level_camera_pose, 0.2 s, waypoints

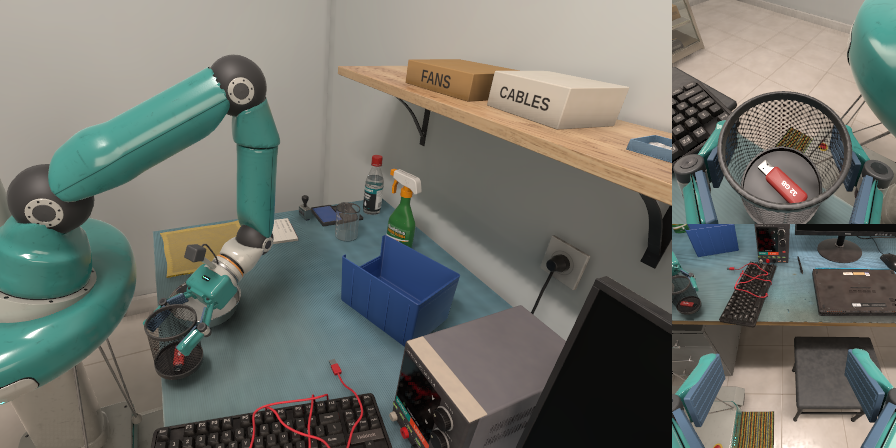R -457 244 33, 81 47 35, 42 -5 -91, 96. L -258 495 471, -51 38 -77, -83 1 56, 77. Camera 602, 3 49 87, 100 -5 0
R386561258581547535542495409096 L435624368449538423417501556077

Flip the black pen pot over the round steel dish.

L435612374443546432435526572072
